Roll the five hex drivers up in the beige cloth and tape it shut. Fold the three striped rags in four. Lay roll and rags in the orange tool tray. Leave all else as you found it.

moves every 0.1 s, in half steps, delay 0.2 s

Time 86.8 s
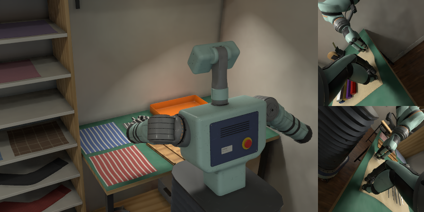C526 R599751652500600500406500466005t513523605i518539604m504543606e672711612 L568752636500600500421500439000t513466605i518454605m504453606e481705595

Rt501514497i499495498m500497498 L500496497t500523499i500480499m499480499
Rt502523492i498490495m501494496 L500490497500498500500t500523498i500481499m500486500
Rt503527488i497487492m501493495 L500488497500494500500t500509500i500492500m500494500
Rt504524489m500494496 L500490497500486500500t500499501i500500501
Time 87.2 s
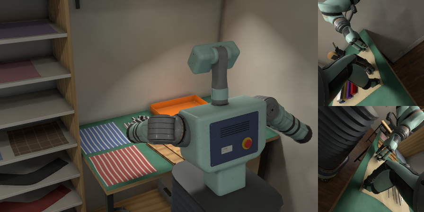C526 R599752652500600500406500466000t512528604i517535603m504539604e672711612 L568751636500600500421500438030t513482604i518440605m503439605e481705595

Rm499495497 L500492497500480500500i500503501m500501500
L500494497500476500500
Ri498491494m498496497 L500496497500472500500t500498500
L498498496502472501500i500501500
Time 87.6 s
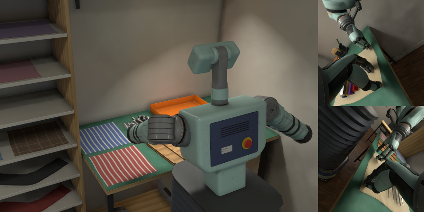C526 R599752652500600500406500466000t511532603i517534602m506538603e672711612 L568750636500600499431499428036t513485605i518437605m503437605e482706594

Rt504518493i499493496m499496498 L498496496502472501500
Rt503508497i500497499m500499500 L500496497500472500500
Rt502499500i501502501m500502501 L500498497500474500500
Rt502497501i501502501m500502501 L500496497502474501500
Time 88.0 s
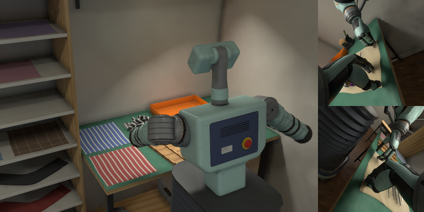C526 R599752652500600500406500466000t511534602i518538604m503539604e672711612 L568750635500600499448499414034t513484605i518437605m503437605e485710593

L500496497502472501500
Rt501500500 L498496499500472500500
Rt501506498i499498499m500499499 L500496497500472500500
Rt502516494i498491496m501495498 L500498497502472501500
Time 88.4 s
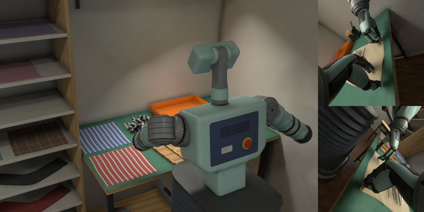C526 R599752652500600500406500466000t512531603i519540605m503541605e672711612 L568749636500600499467499406034t513484605i518437605m503437605e489714591

Rt503522489i498486492m501493496 L500498497502474501500
Rt502513495i498492496m501496498 L498498496500474500500
Rt502502499i500498499m500499499 L500496497500474500500
Rt502495501i502503501m499501500 L500498497502478501500
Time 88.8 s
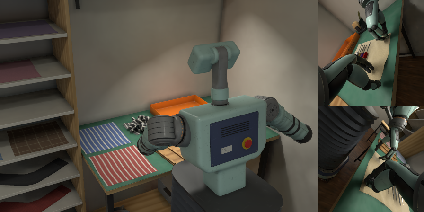C526 R599752652500600500406500466000t510536601i517538604m504540604e672711612 L567749635500600499488499401034t513484605i518437605m503437605e494718589

Rt501495501 L500502497502484501500
L500504497500490500500
Rt501503499i499493497m500497499 L500506497500494500500
Rt502514495i498487494m501493498 L500506497
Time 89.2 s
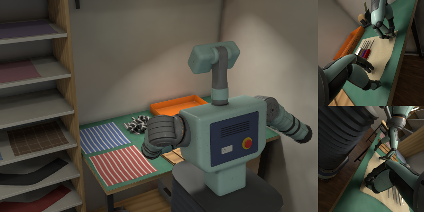C526 R599752652500600500406500466000t511532602i519541605m503541604e672711612 L567750635500600500500500400034t513484605i518437605m503437605e498720587

Rt501499502i500499500m500498501 L500502497e497494505
Rt501498502
Rt502500502
Rt502504501i500499500m501499500
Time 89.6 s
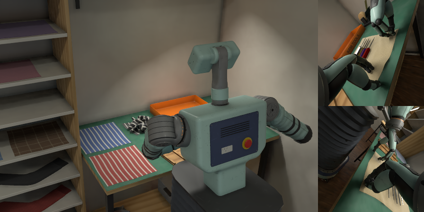C526 R599752652500600500406500466000t511531604i518539604m503539605e672711612 L567751635500600500502500400034t513484605i518437605m503437605e498720587

hold
Rt501506500 L500498497
Rt501507499
Rt501508499 L500500497
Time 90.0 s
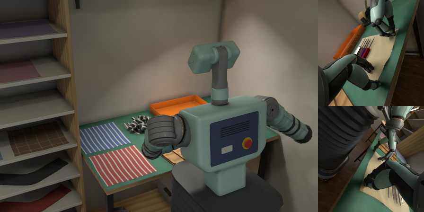C526 R599752652500600500406500466000t512533605i519539605m504539606e672711612 L567751635500600500502500400034t513484605i518437605m503437605e498720587

Rt502512496i498493497m500496498
Rt503521491i497487494m501493496 L498500499
Rt505530485i496482490m501490494
Rt505528485 L500502497
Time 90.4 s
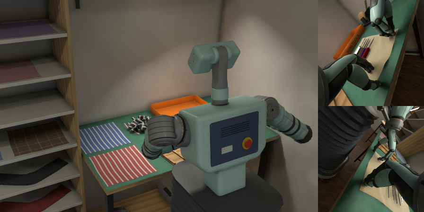C526 R599752652500600500406500466000t511536605i518539604m504539606e672711612 L567752635500600500502500400034t513484605i518438605m503437605e498720587

hold
hold
Rt505524487m501490494 Lm500500501
hold
hold
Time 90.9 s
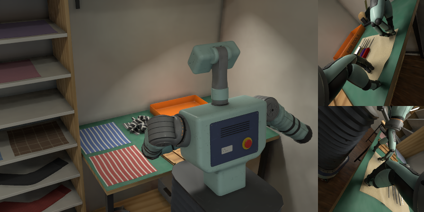C526 R599752652500600500406500466000t511539604i518537604m503539606e672711612 L567752635500600500502500400034t513484605i518438605m503437605e498720587

hold
Li501499500
Lt500495500i500504500m500504500
L498500499i500505500m500505500
L499500502t500494500
Lt500495500i500505500m500505500
L498502499i500505500m500505500
L500502500t500496499i500503499m500502499
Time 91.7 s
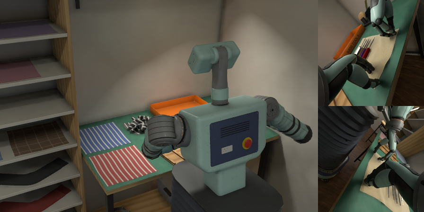C526 R599752652500600500406500466000t511539604i518537604m503539606e672711612 L567752636500600500502500400024t513478605i518441605m503441605e498720587

L500502500t501492498i500507499m500504499
L500502500t501492498i500507499
L500500500i500506499
L498502499m500502500
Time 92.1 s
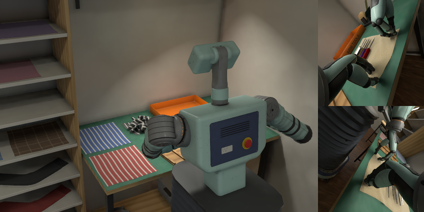C526 R599752652500600500406500466000t511539604i518537604m503539606e672711612 L567752637500600500502500400016t513472604i518444605m503444605e498720588

L498502499
Lt499502500i500503499
Lt499503501i500502500
Lt499503501i500501500m500499500
Lt500503501
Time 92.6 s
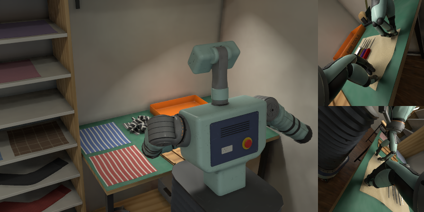C526 R599752652500600500406500466000t511539604i518537604m503539606e672711612 L567752637500600500502500400010t513469603i518446605m503446605e498720588

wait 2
Lt500502501i500501500
hold
L500498497500500500500t500503501i500499501m500499501
Lt500508501i500496501m500496501
Lt500512500i500491500m500492500
L499496494t500513500i500489500m500491500
L499494494503500500500t500512500i500490500m500493500
L500494493507500500500
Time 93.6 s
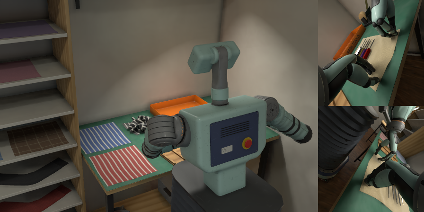C526 R599752652500600500406500466000t511539604i518537604m503539606e672711612 L567752637500600500502500400024t513478604i518442605m503440605e498720588

L500496490507502500500t500502500i500499500
L499496487507502500500
L500498490
L499502494503500500500
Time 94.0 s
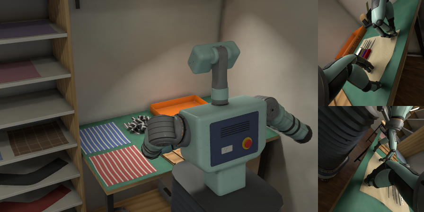C526 R599752652500600500406500466000t511539604i518537604m503539606e672711612 L567751636500600504501504400039t513487604i518435605m503435605e497720587

hold
L500500497502500501500
L500502497
hold
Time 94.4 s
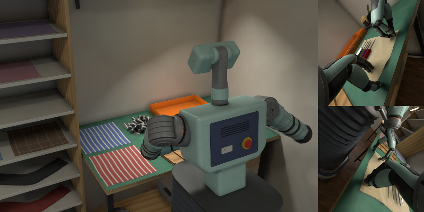C526 R599752652500600500406500466000t511539604i518537604m503539606e672711612 L567751635500600506501506400039t513486604i518435605m503435605e497721586

Lt499500501
hold
hold
hold
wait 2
